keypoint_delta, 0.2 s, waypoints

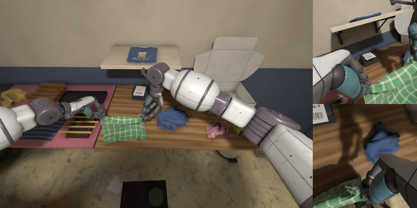R -64 560 512, -59 70 -40, 58 71 39, 0, tips 20 48 154, 31 62 155, 6 60 154. L -296 555 510, 38 91 15, -22 24 -94, 0, tips 21 -49 154, 31 -64 155, 6 -61 154. Base. Head 0 43. Camera 1504, 0 68 73, 100 0 0

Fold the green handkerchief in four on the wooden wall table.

R499547555502502502502502502t502516495i499489496m501496498 L498548555499501498501499506t502484494i498513495m500504498 B500500500 E499500
